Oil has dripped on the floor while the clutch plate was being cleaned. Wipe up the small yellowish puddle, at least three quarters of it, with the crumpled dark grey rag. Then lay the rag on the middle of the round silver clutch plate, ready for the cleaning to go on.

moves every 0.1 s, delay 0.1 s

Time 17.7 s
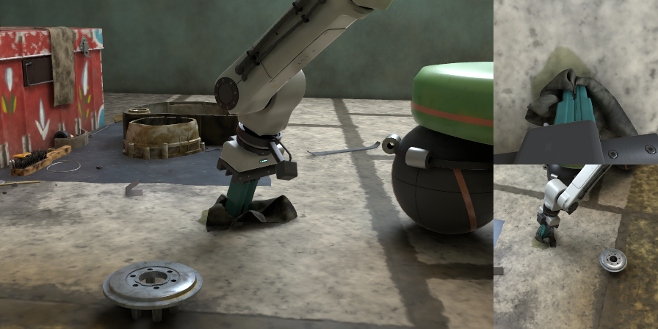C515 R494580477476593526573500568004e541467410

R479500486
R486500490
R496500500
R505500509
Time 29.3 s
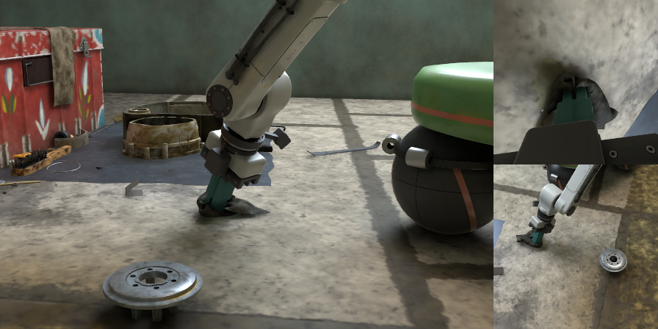C515 R486580483468590530434456560004e533461422

R513500486
R512500487
R507500490
R500500496
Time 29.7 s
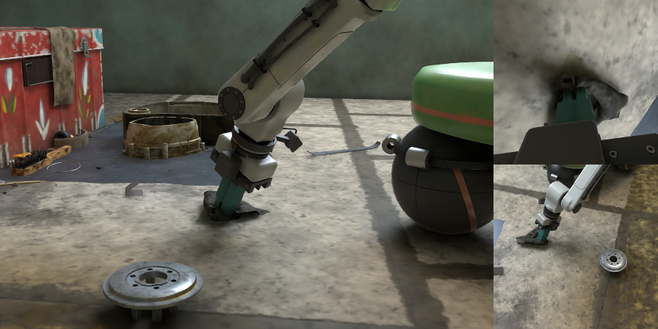C515 R490580478467590530434456561004e543467413

R493500502
R487500508
R484500510
R485500510
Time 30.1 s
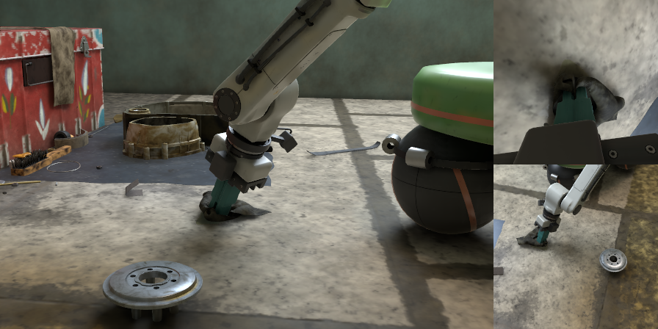C515 R487580479467590530434456560004e541466414

R489500506
R496500499
R503500493
R510500488
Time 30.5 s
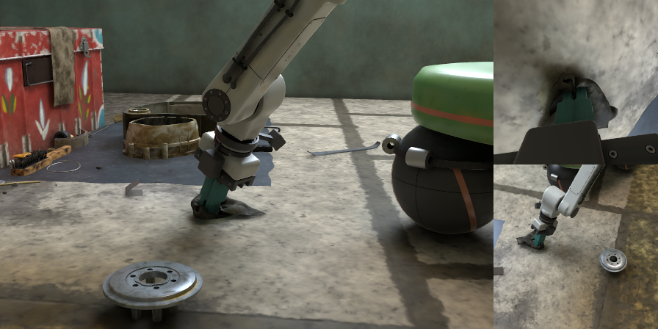C515 R483580480468590530434456560004e532461420

R513500485
R511500486
R507499490
R500500497
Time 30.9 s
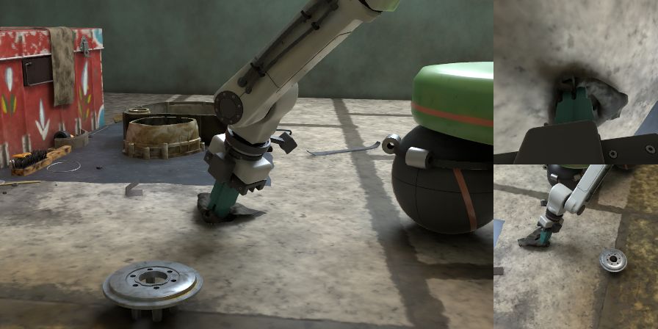C515 R488580475467590530434456561004e543468411

R493500502
R486500508
R484500510
R485500510
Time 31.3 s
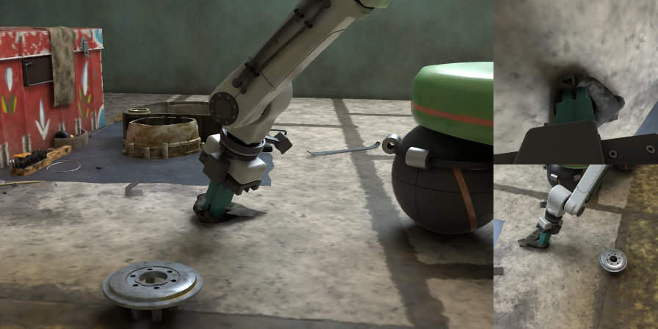C515 R484580476467590530434456560004e540466413

R489500506
R495500499
R503500493
R510500488
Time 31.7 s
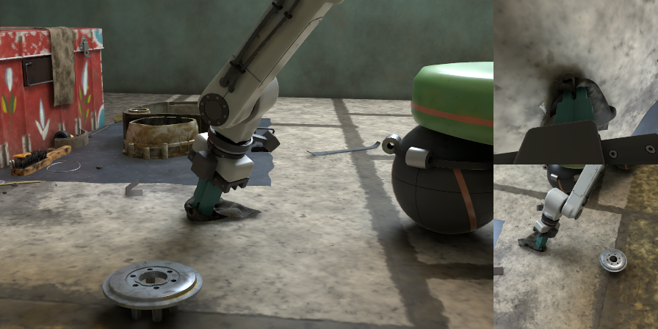C515 R481580478468590530434456561004e531461419

R513500486
R509500490
hold
hold
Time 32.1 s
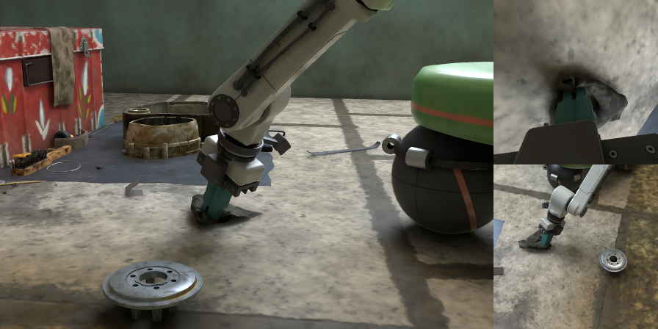C515 R485580473467590530434456560004e541467411

hold
hold
hold
hold
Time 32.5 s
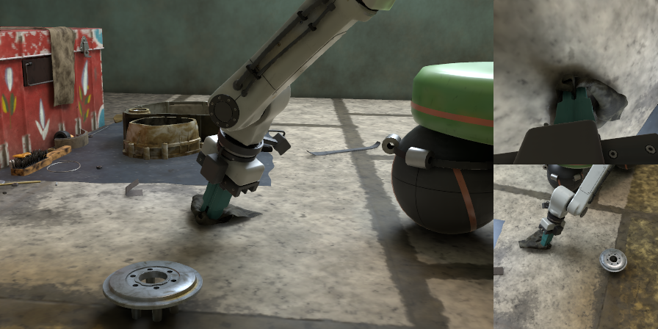C515 R485580473467590530434456560004e541467411

hold
hold
Re505501503
hold
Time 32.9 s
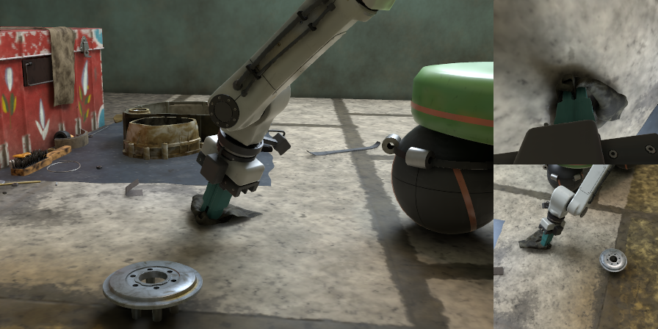C515 R485580473467590530434456560004e541467411

R505500495
R509500489
R506500491
R496500500
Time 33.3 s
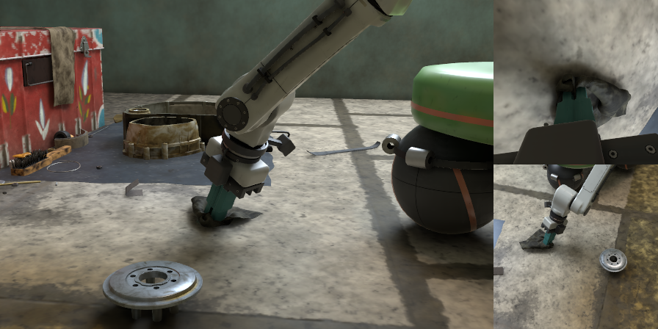C515 R487580470468590530434456561004e546469409

R487500508
R482500511
R483500511
R487499508
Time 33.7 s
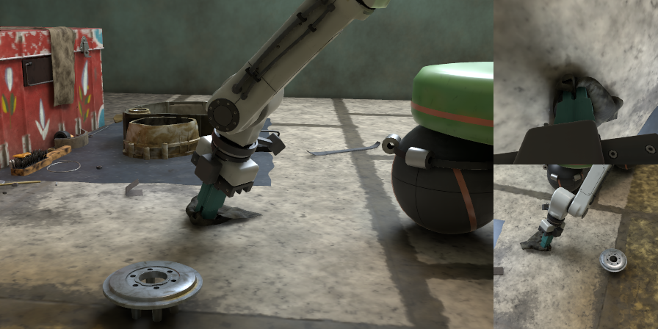C515 R482580474467590530434456560004e540467412

R495500501
R502500494
R509500488
R514500484
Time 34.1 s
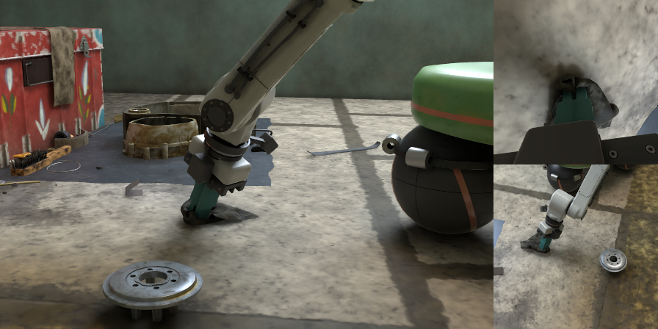C515 R480580473467590530434456560004e536465415

R513500485
R510500488
R502500495
R494500501
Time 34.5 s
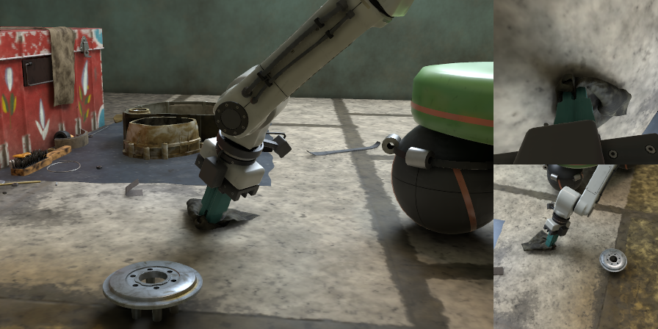C515 R485580468468590530434456561004e546469407

R486499507
R482500511
R483500511
R487500508
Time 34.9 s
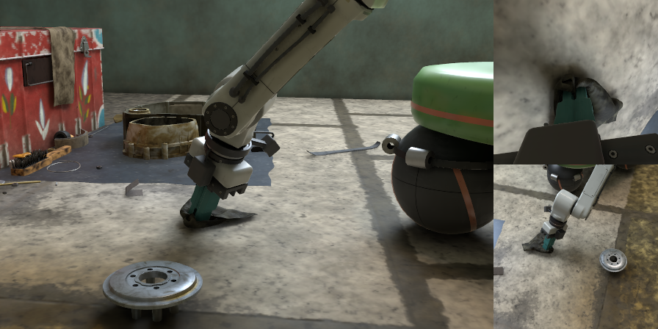C515 R479580471467590530434456560004e539467411

R495500501
R502500495
R510500488
R513500484
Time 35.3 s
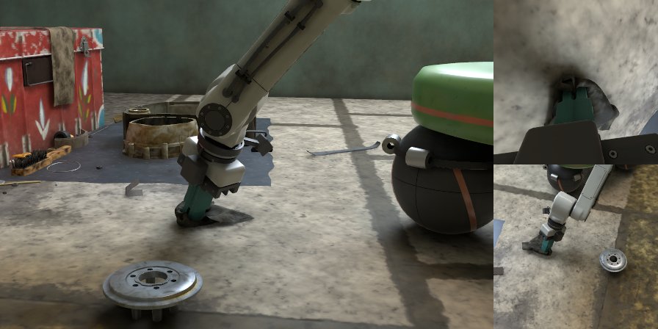C515 R478580471467590530434456561004e535464414

R513500484
R509499488
R502500495
R494500502
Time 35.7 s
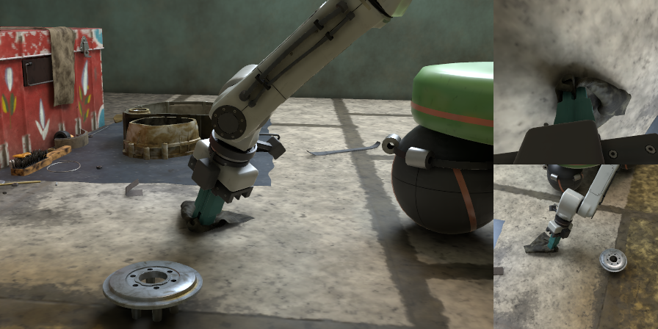C515 R482580465468590530434456561004e545469407

R486500508
R482500512
R483500511
R487500508
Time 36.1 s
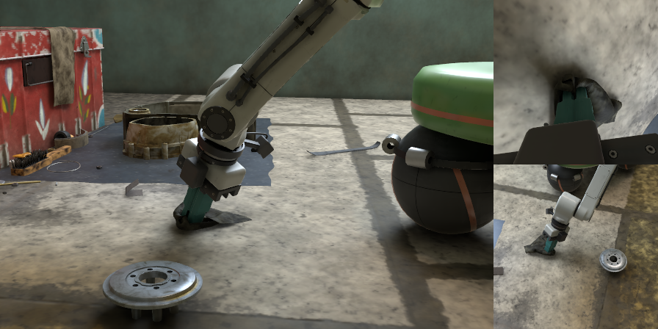C515 R477580468467590530434456560004e538466411

R495500500
R502499494
R510500488
R514500484
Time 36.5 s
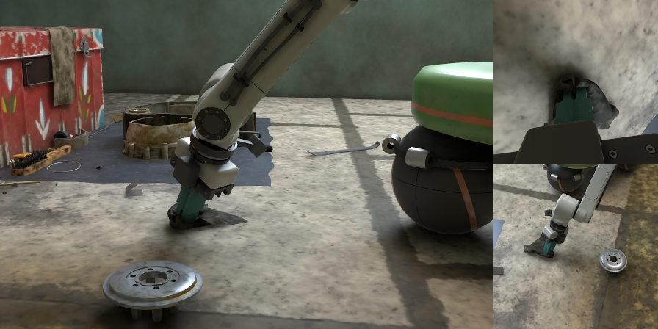C515 R475580468468590530434456561004e533464413

R513500485
R510500488
R502500495
R494500501
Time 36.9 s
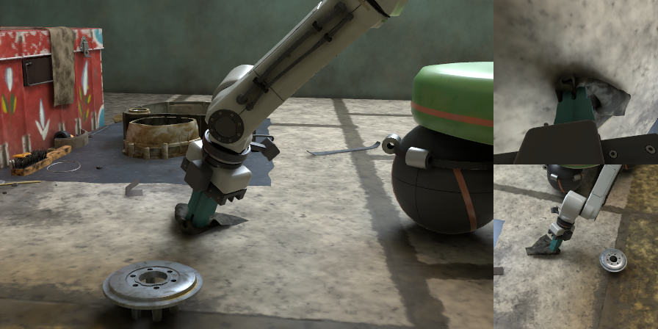C515 R480580462468590530434456561004e544469406

R486500508
R482500511
R483500511
R487500508
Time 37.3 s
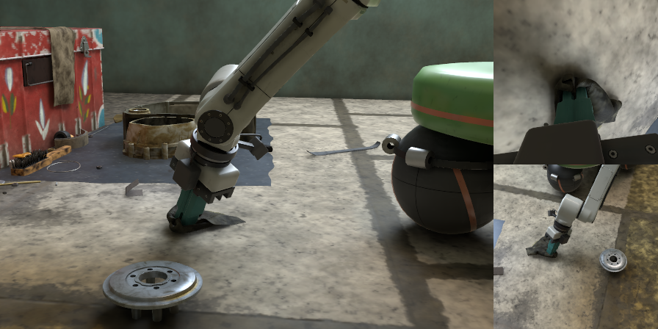C515 R474580466467590530434456560004e537466410

R494500501
R502500494
R510500487
R514500484
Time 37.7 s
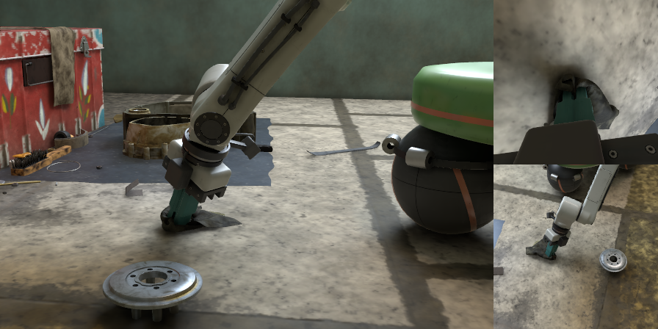C515 R473580465467590530434456561004e531463412

R514500485
R510499488
R502499495
R493500502
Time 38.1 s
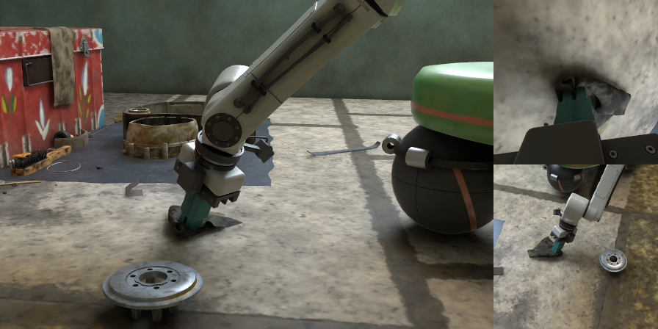C515 R478580459468590530434456560004e543469405

R486500508
R483500511
R482500510
R486500507
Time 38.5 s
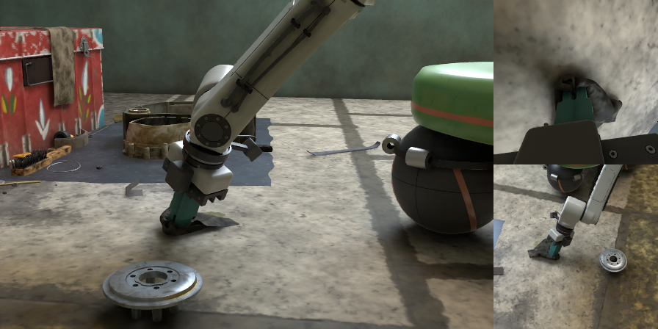C515 R472580463467590530434456560004e535466409

R492500498
R501500493
R511500489
R517500487
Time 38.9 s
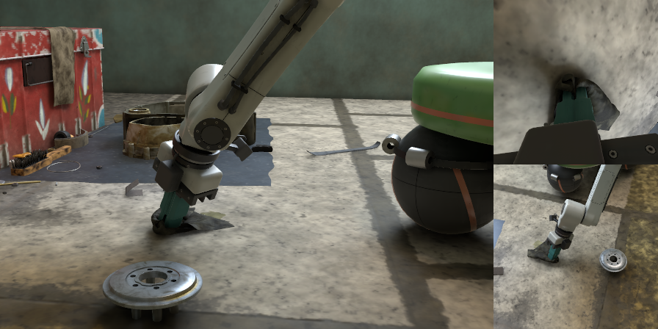C515 R470580462467590530434456561004e528462412

R515500486
R510499488
R504489489498500497500
R500476488495500494500
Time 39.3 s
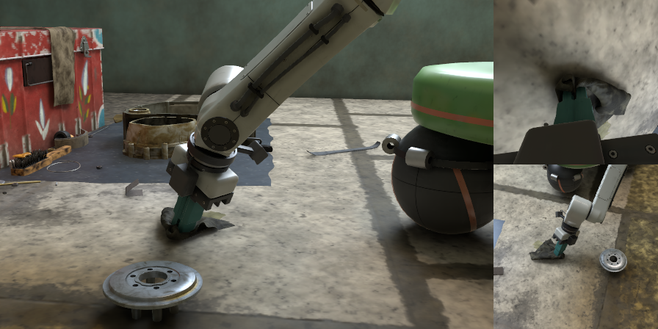C515 R475580457468590529433457561004e542468404

R497464485493499493500
R497457481493499492500
R496454479493500492500
R495454478493500492500
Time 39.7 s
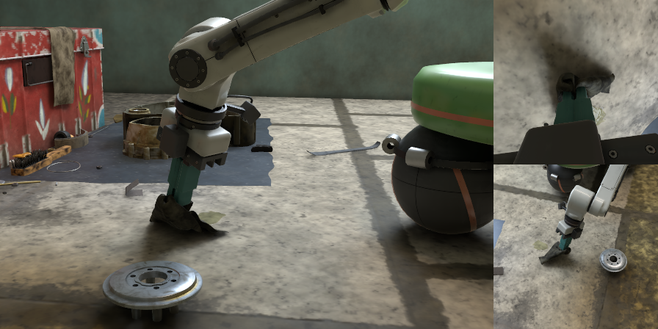C515 R474564450477595521429469564004e552471399

R494457473492500492500
R492461468492500492500
R491467463493500491500
R489473460493500491500
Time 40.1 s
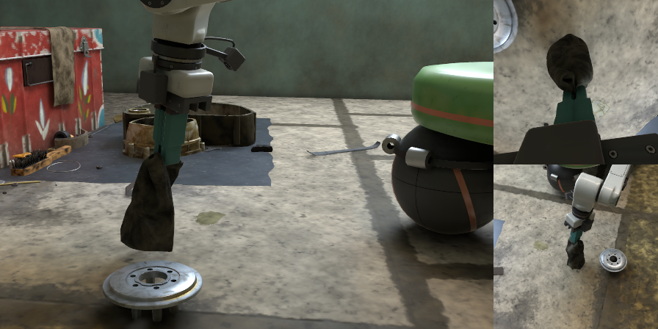C515 R472547438488599511427484566004e554471397

R490480462493500492500
R491487467493500492500
R495493479495500494500
R497497491
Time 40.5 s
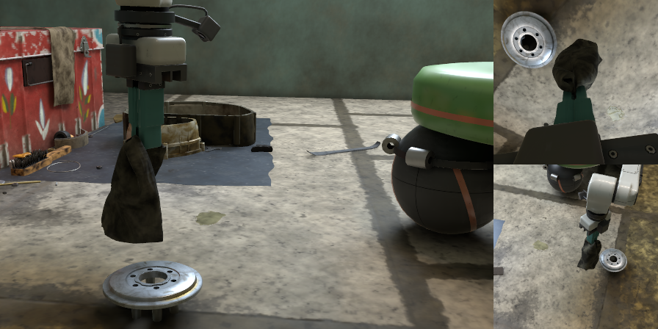C515 R468540423499600501426498567004e549471397

hold
hold
hold
hold
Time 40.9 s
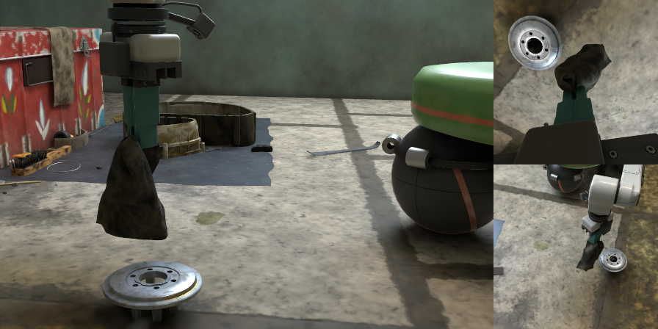C515 R468539422500600500426500567004e548470397

hold
hold
hold
hold
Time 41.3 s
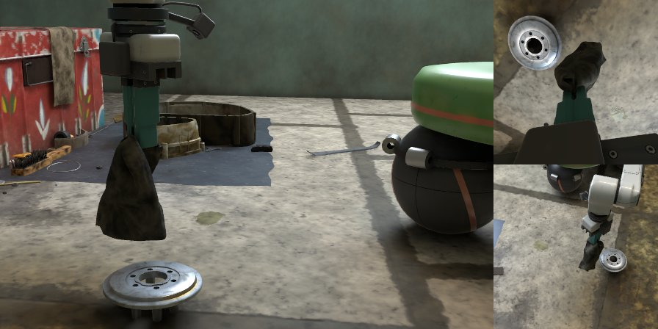C515 R468539422500600500426500567004e548470397

hold
hold
hold
hold
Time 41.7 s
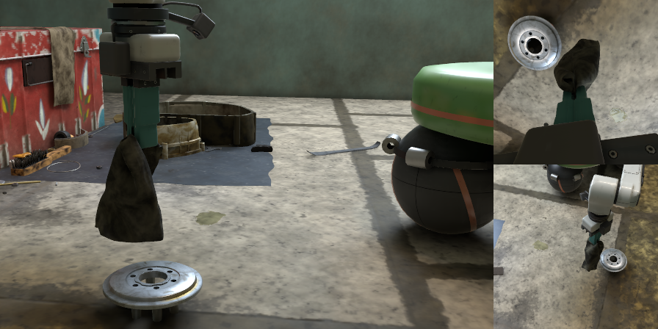C515 R468539422500600500426500567004e548470397

hold
hold
hold
hold
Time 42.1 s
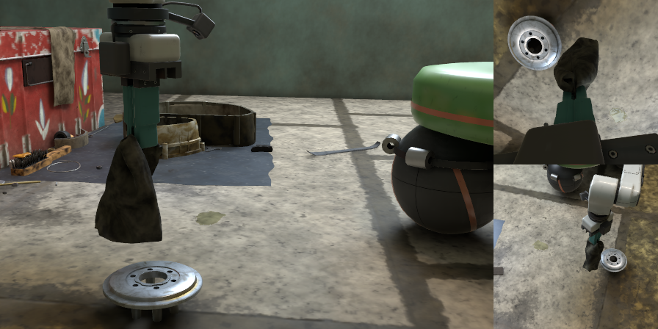C515 R468539422500600500426500567004e548470397

hold
hold
hold
hold
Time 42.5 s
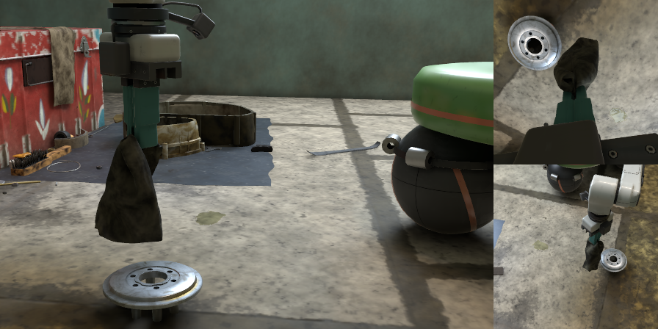C515 R468539422500600500426500567004e548470397

hold
hold
hold
hold
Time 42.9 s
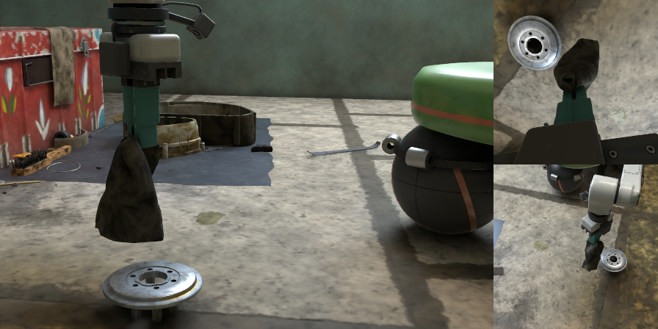C515 R468539422500600500426500567004e548470397

hold
hold
hold
hold
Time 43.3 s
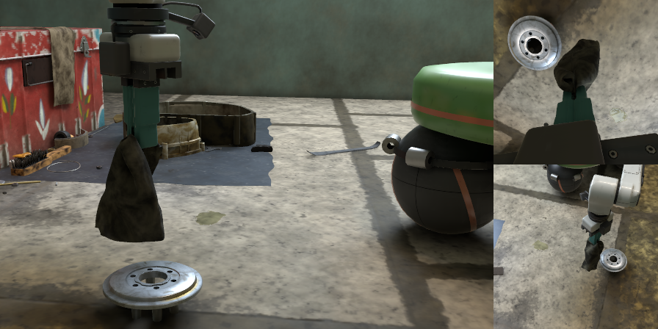C515 R468539422500600500426500567004e548470397

hold
hold
hold
R501500502
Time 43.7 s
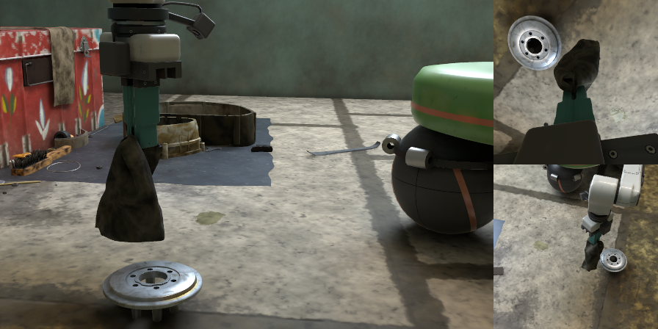C515 R468539422500600500426500567004e548470397

R503502514501501502500
R507505528503503504500
R510507541505504505500
R512508548505504504500
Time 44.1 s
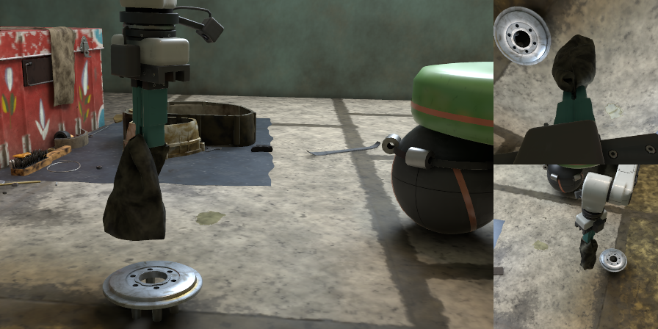C515 R470541430496600503428495569004e549471398

R513509552505504504500
R513509552505503505500
R513509552506503505500
R514510552506504505500
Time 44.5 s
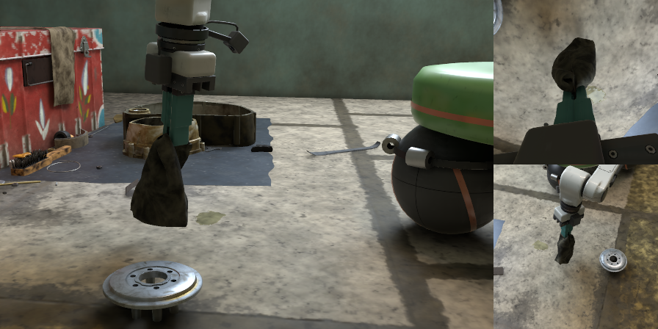C515 R475545451490599511432486572004e551471400

R516516548505504505500
R519523543505503505500
R521531535505503505500
R523537528505504504500
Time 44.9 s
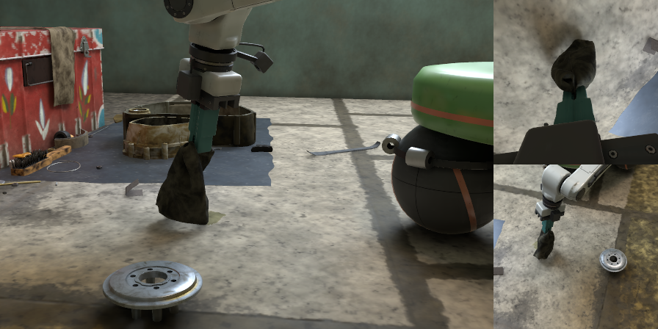C515 R482553471484597518437476574004e549470404

R525540523504503503500
R525540520
R522535517
R517528514
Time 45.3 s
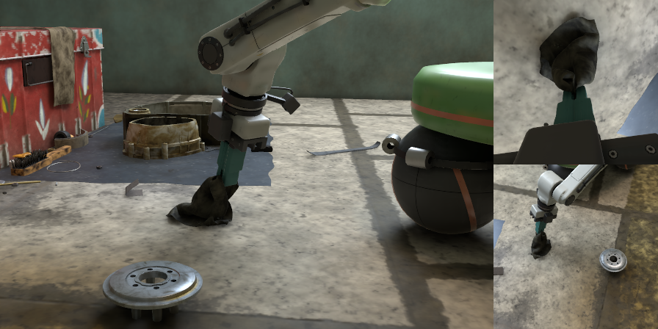C515 R493569480481596523440471575004e547469408

R508516514
R499505514
R494500514
R495500512
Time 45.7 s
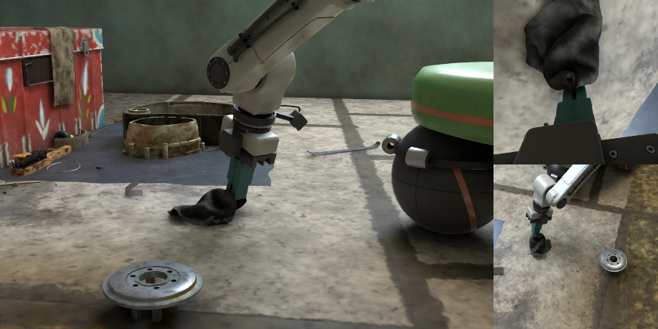C515 R495575486481596523440470574004e540466416

R501499505
R509499495
R517500486
R519500483
